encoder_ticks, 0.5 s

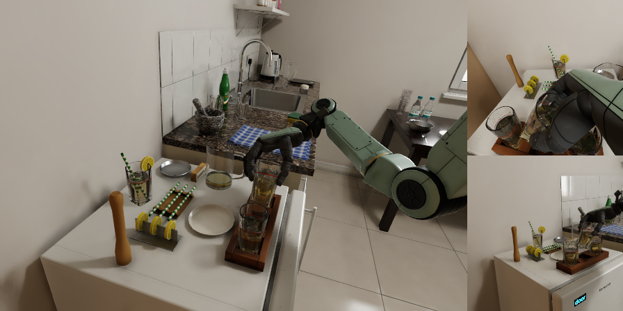R joints 52 9 94 58 -103 -22, 474 -173 156, 0 72 -70, 100 0 -1, 55, tips 19 16 149, 27 90 150, 5 91 150, -17 82 145. Torso joints 787. Camera 407 459 527, 22 -87 -45, -95 -29 9
2643,2156,3123,2704,880,1802,55,19,16,149,27,90,150,5,91,150,-17,82,145,787

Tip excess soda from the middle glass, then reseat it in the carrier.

2644,2155,3124,2705,879,1802,40,21,39,146,26,77,148,6,82,148,-16,81,145,787
